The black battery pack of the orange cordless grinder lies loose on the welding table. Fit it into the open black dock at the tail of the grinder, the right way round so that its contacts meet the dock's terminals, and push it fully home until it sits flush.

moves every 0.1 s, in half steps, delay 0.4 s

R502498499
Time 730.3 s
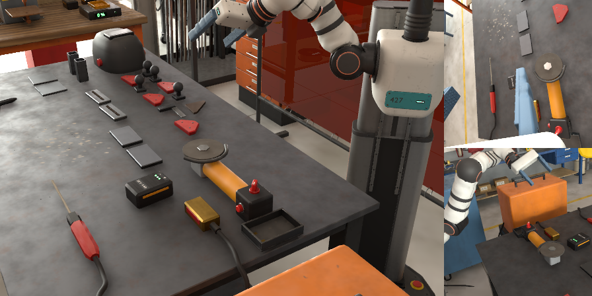C530 R498598545439567542575533557096e550566588

hold
R496498501496502501500
R485498502487504502500
R472498502479506502500
R462498503470510502500
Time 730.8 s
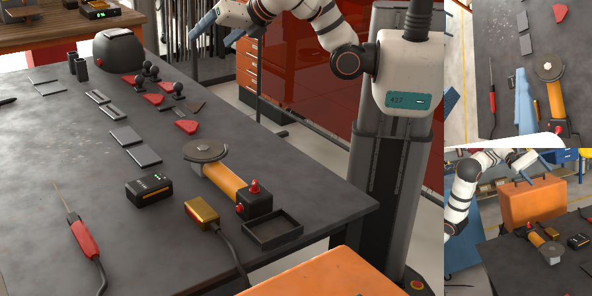C530 R498598545439567542575533557096e551566587

R451500504463514504500
R441506508459518505500
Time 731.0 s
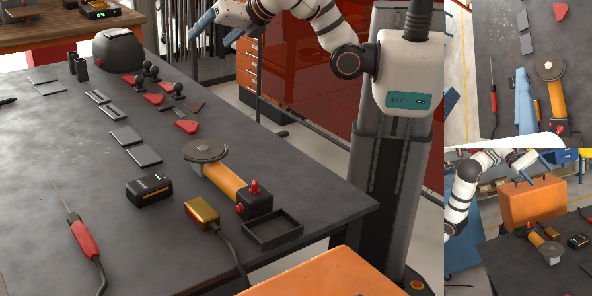C530 R496598545439568540576536554096e549568589

R432514513454524501500
R425524515450528500500
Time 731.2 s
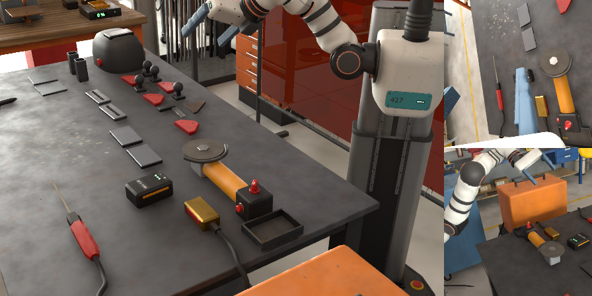C530 R492598545440572534578542547096e545571591

R422538517451532498500
R422556517452538494500
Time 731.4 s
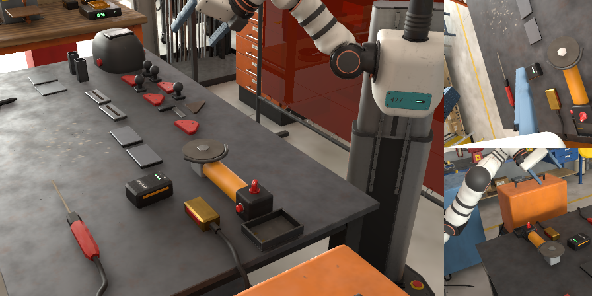C530 R485598546441577526580550534096e540576594

R426574512453542490500
R432592503456542487500
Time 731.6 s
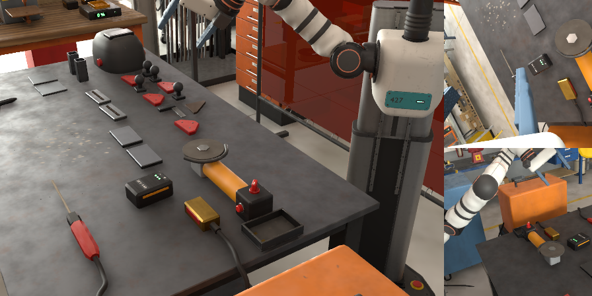C530 R476601548444581517583554515096e533584596

R443608494461544484500
R458620479468544480500
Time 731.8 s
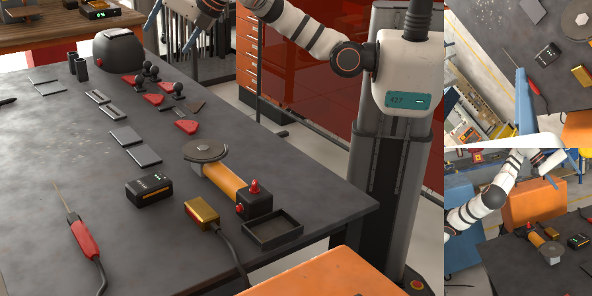C530 R467607551449585509585552492096e528594596

R477626466475542478500e486592442
R494626457480538477500e494592427
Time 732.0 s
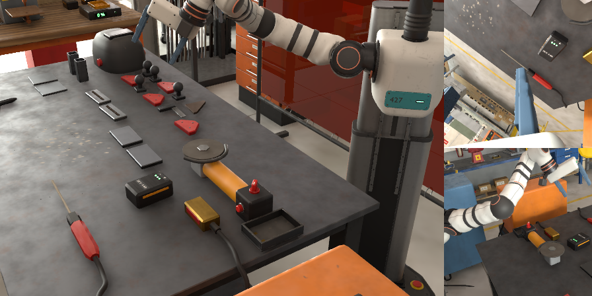C530 R459617551454589501585544470096e523606594

R508622444486532477500e502578428
R522612440492528477500
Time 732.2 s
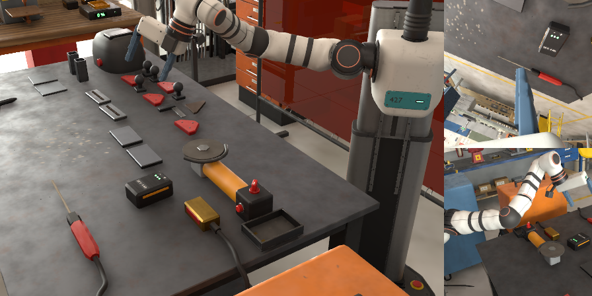C530 R454630549462592496581531450096e520616589

R533598437496522478500
R539584438499518483500
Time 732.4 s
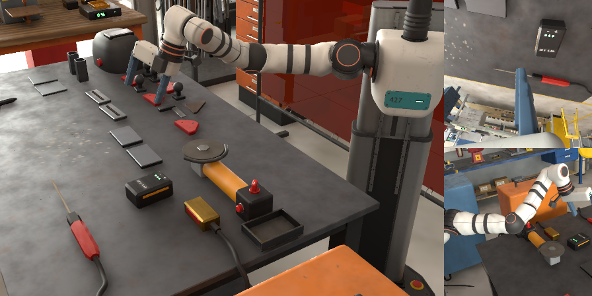C530 R453644545470595492575519437096e519627582

R539568445500514485500
R536550456501510488500
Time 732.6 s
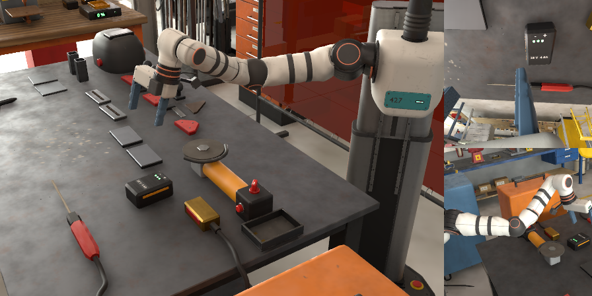C530 R455660536480598492567508427096e520634573

R531536465501506490500
R523522478502504494500
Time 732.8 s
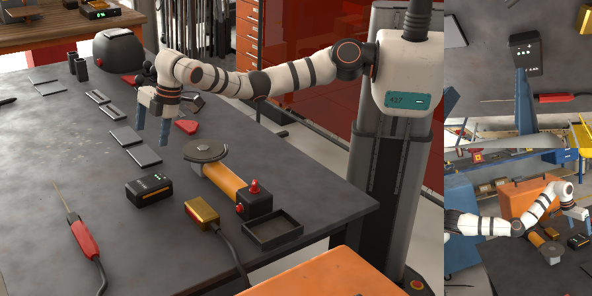C530 R458667531484598492564504423096e522639567

R514508489501502498500
hold
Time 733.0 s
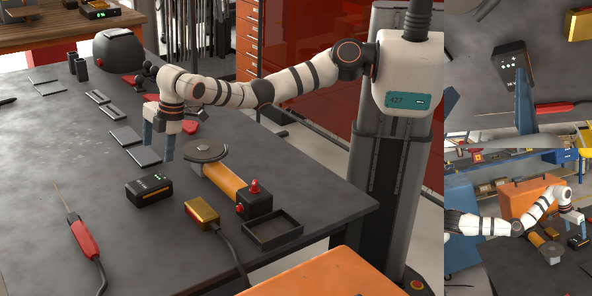C530 R462673526489599493561501421096e524641561

hold
hold
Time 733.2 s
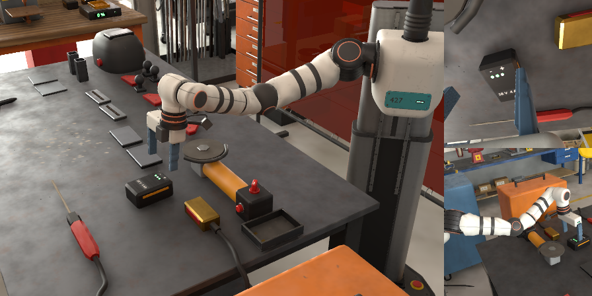C530 R464676523492599494559500420096e525642558

hold
hold
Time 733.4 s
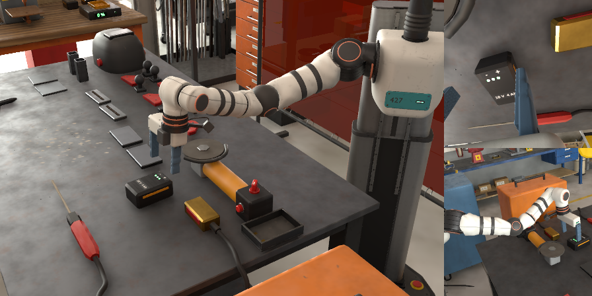C530 R464676522492599494559500419096e525642558

R505498504
hold
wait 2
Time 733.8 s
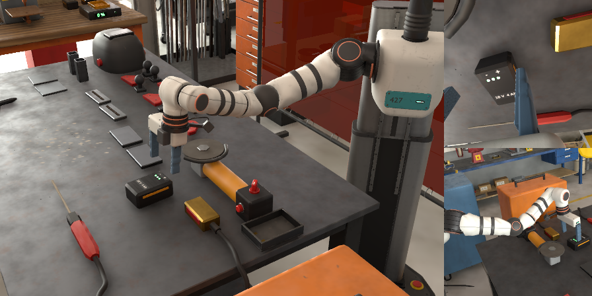C530 R464676522492599494559500419096e525642558

R501518502500500500497
R499540504500500500491
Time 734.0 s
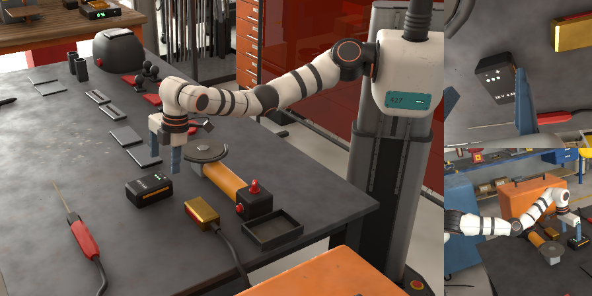C530 R465676522492599494559500419096e525643559

R498550506
R496550507499500502494
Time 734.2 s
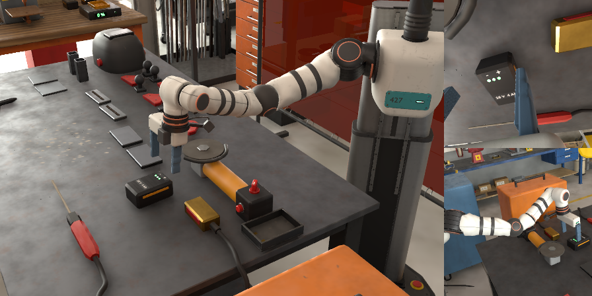C530 R465676522492599494559500419096e525643559

R494540507
R496530507
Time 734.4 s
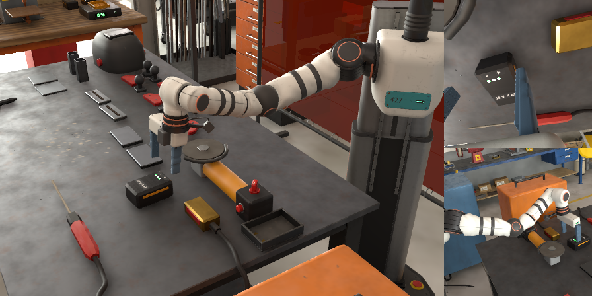C530 R464679523492599494559500419091e525644560

R499516504
hold
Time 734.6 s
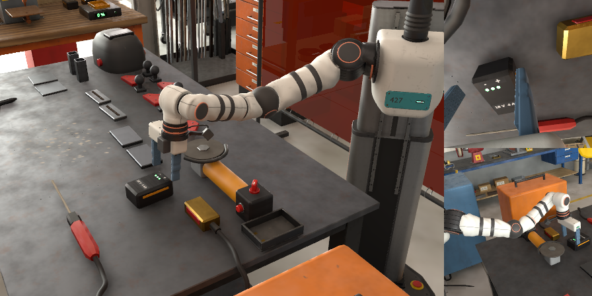C530 R464685523492599494559500419083e526646561

hold
R504498501500500500479
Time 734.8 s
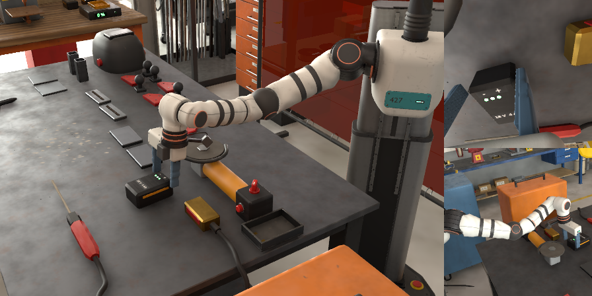C530 R462690524491599494559500419081e526647561

hold
hold
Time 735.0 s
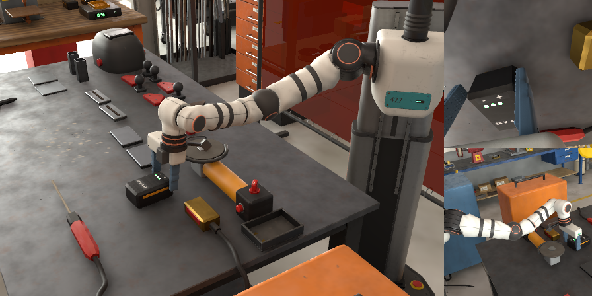C530 R462691524491599494559500419081e526647561

hold
hold
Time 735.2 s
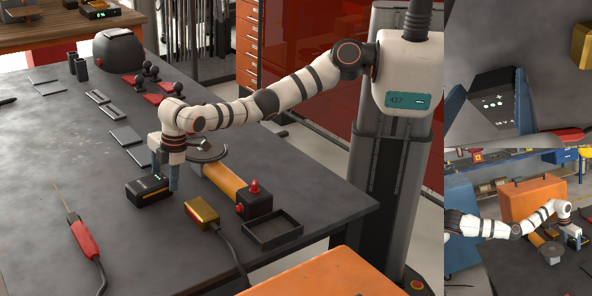C530 R462691524491599494559500419081e526647560

R503498503
hold
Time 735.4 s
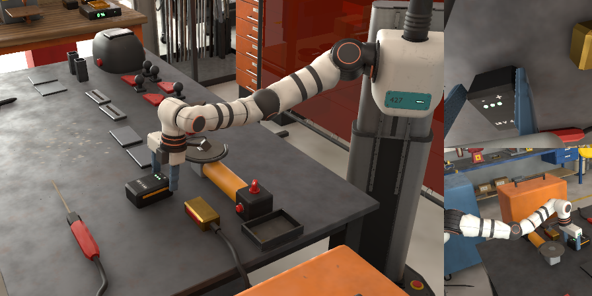C530 R462691524492599494559500419072e526647560

hold
R503478503
R503460503
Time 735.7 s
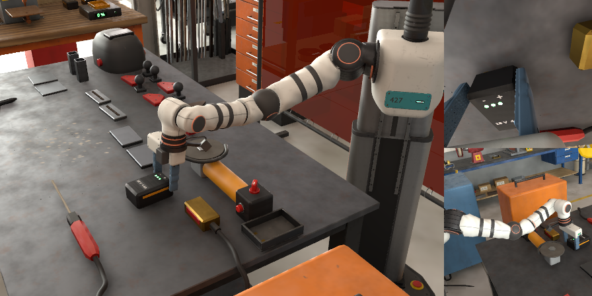C530 R462691524492599494559500419072e526647560

R504452501
R504458501
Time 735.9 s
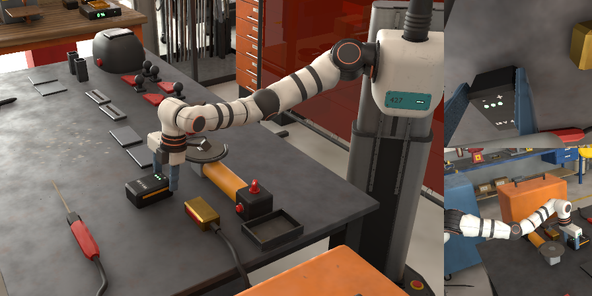C530 R462691524492599494559500420072e526647561

R504474501
R504484501
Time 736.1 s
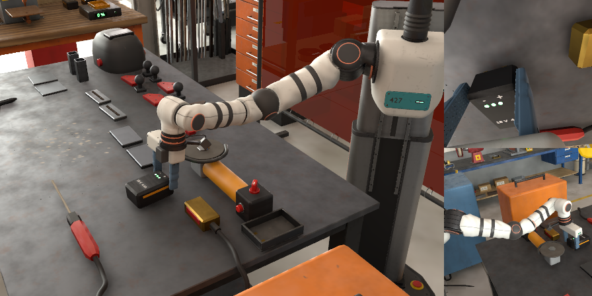C530 R462687524492600494559499419072e526645560

hold
hold
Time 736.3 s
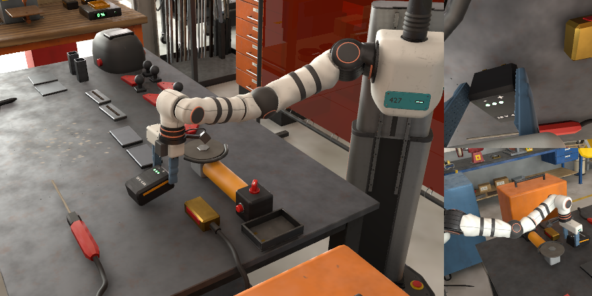C530 R462683524493600494559499419072e525644560

hold
R504486501e500490500
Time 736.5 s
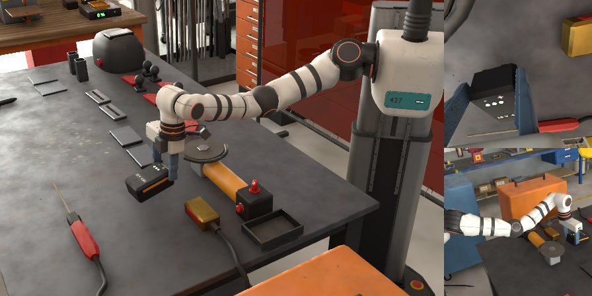C530 R462682524493600494559499419072e525643560

R501472502e500476500
R501456502500500506500e500464500
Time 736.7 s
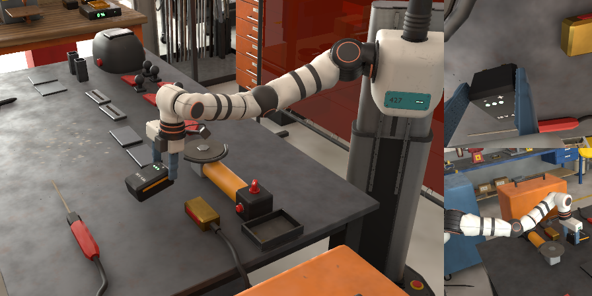C530 R462682524493600494559499419072e525643560

R504444501e500456500
R506438502e499448496
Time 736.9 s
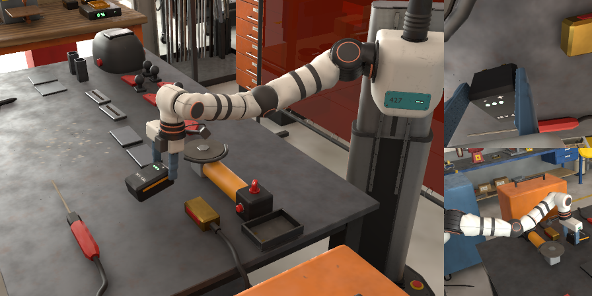C530 R462681524493600494559499419072e525643559

R506444502e499450496
R503448503e499452498
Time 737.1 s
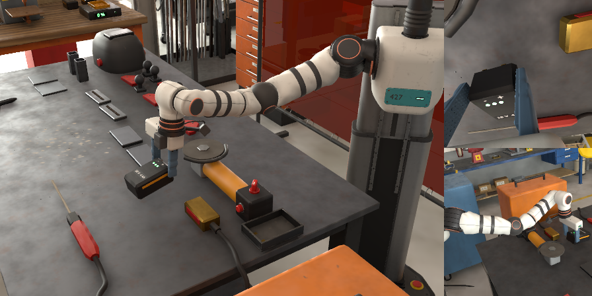C530 R462677524492599494559500419072e525639560

R503450503e499452498
R503452503e499454498
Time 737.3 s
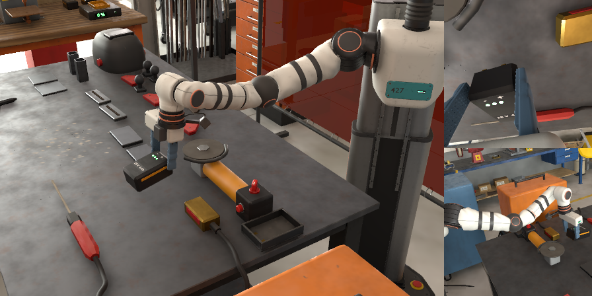C530 R462671524492599494559500419072e525633559

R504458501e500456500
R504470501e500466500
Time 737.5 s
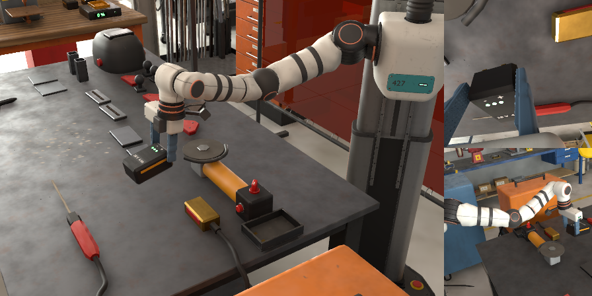C530 R462666524492600494559500419072e525628559

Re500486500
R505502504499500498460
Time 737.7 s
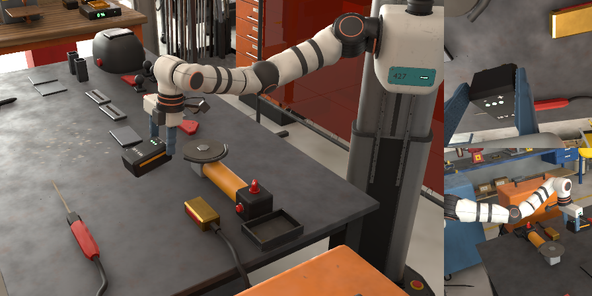C530 R462661524492599494559500419072e525623559

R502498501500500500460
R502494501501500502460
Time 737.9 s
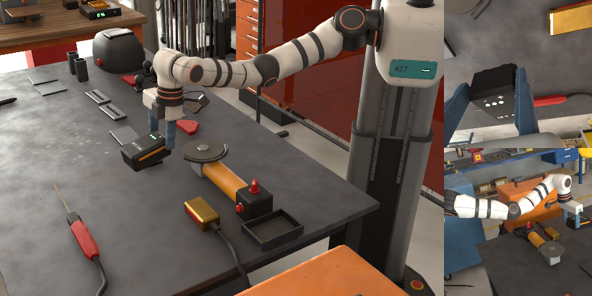C530 R462657524490599494559501419066e525619560

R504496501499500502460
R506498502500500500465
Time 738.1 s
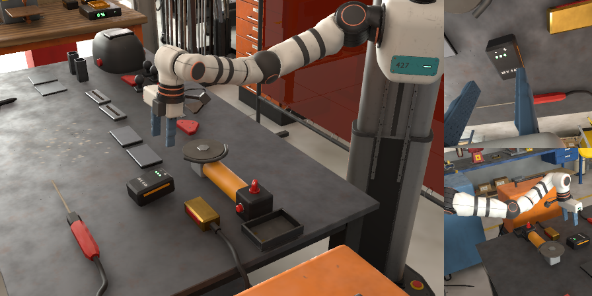C530 R462657524491599494559500419060e525619560

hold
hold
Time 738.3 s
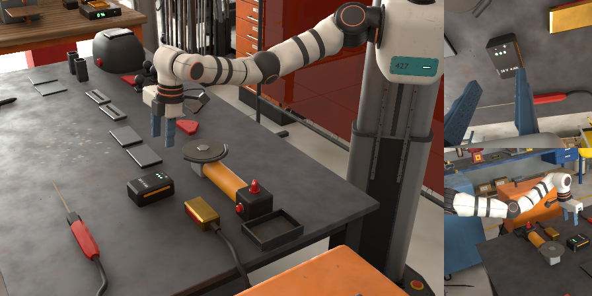C530 R462657524490599494559501419035e525620560

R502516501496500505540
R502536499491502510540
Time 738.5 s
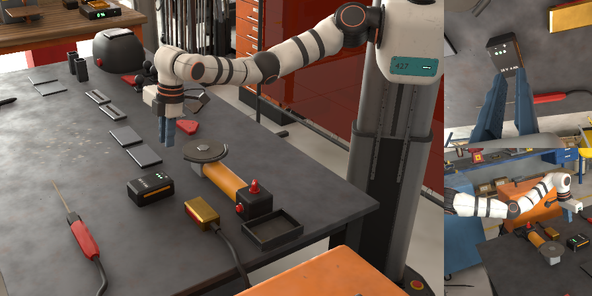C530 R462657524490599494559501419001e525620560

R502550499488502513540
R503558497487502517540
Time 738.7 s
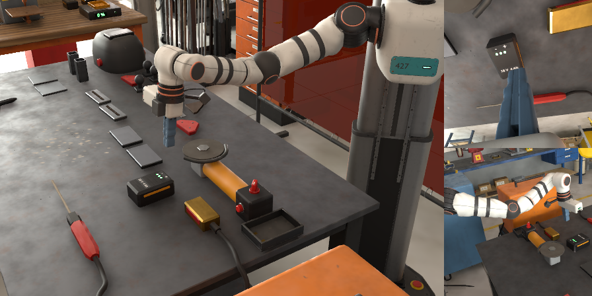C530 R462657524490599494559501419000e525620560

R506562493487504517540
R507564492485504516539
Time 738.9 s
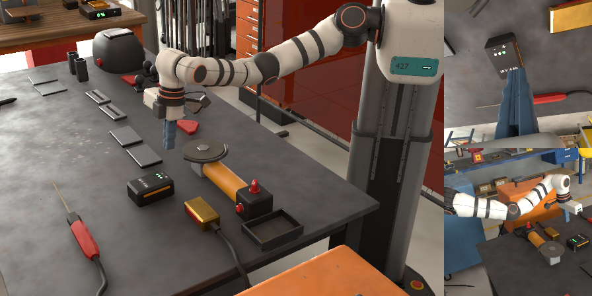C530 R462661523487599492559501419018e525622566

R504552493487502515500
R505536497491500510500
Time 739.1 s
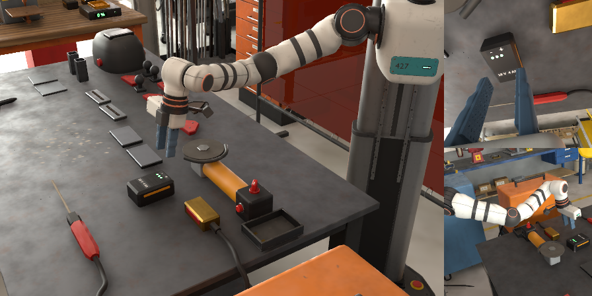C530 R462668523480597487558501419055e525624574

R504518499494500505500
hold
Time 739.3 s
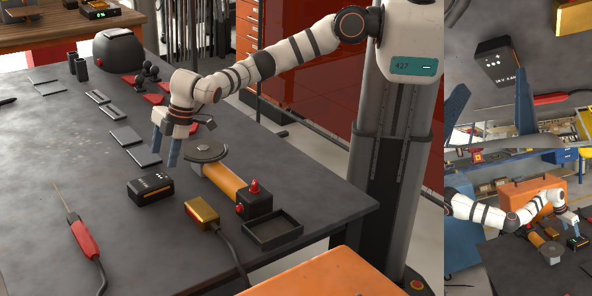C530 R462675522474595483557501418094e525625580

hold
hold
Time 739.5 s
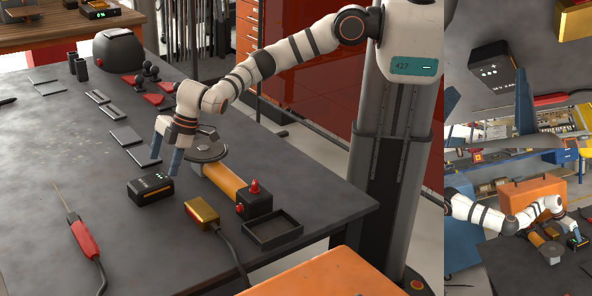C530 R463680522470593480557500418094e526626583

R494512498499500502497
R487526496499502502492
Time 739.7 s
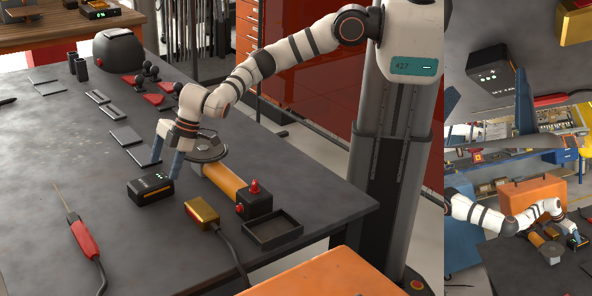C530 R463680522470593479557500418094e526626584

R485534496
R486534498500500500487
R487528500
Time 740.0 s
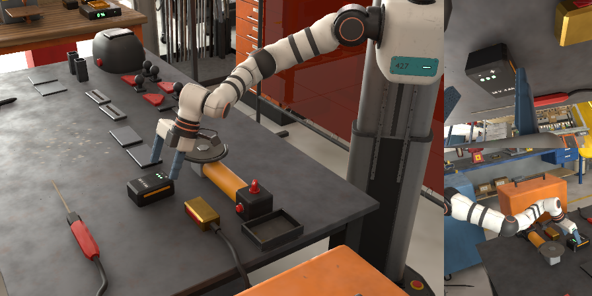C530 R462681522469593479557500418094e526627583

R491522502
R498512501
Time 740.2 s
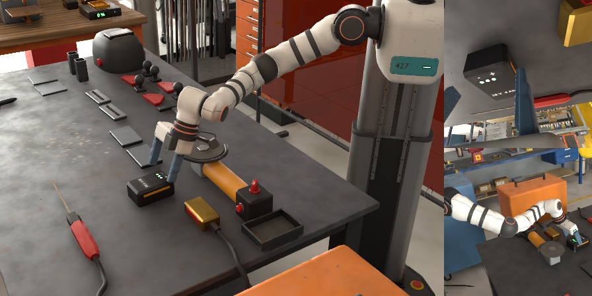C530 R460684521469593479556500417090e528631578

hold
hold
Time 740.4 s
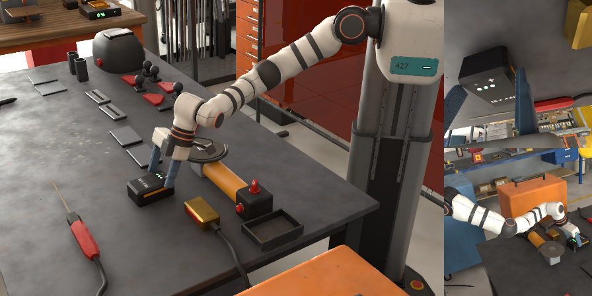C530 R458688521470593479556499417081e529633575

R504498501499500502460
R504498501499500502460
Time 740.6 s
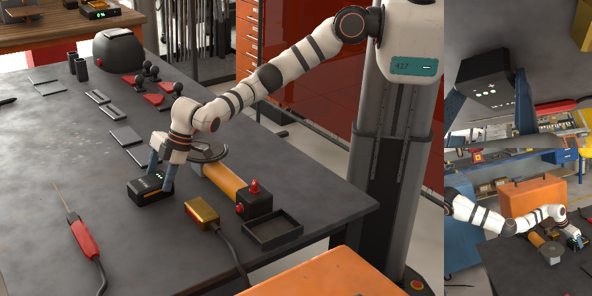C530 R457690521470593479556499417081e530634573

R502498501500500500460
R502498501500500500490
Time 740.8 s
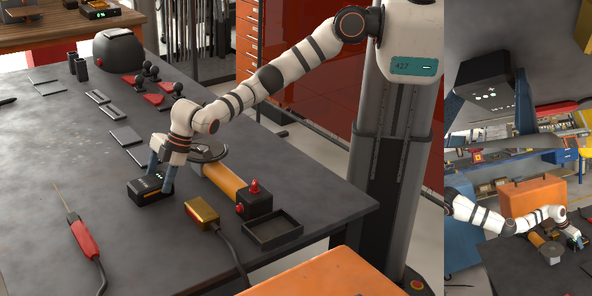C530 R457690521469593479556500417081e530634573

R502496501500500500490
R501476502500500500490
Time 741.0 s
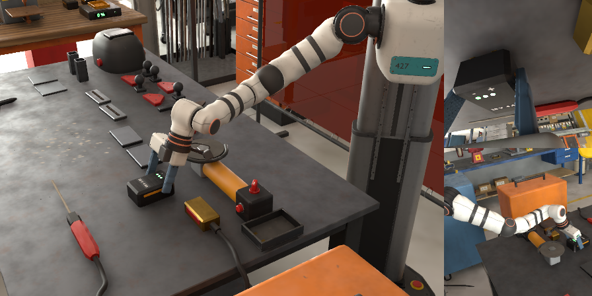C530 R457690521469593478556500417075e530634573

R503456503
R503446503
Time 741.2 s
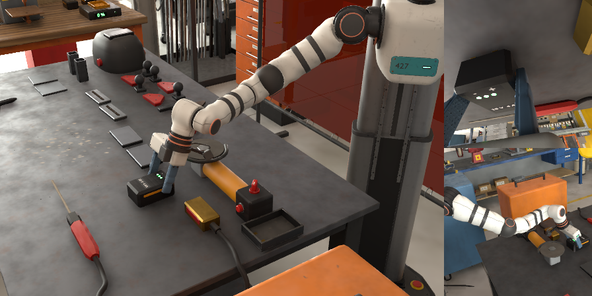C530 R457690521469593479556500417072e530634573

R503448503
R504464501
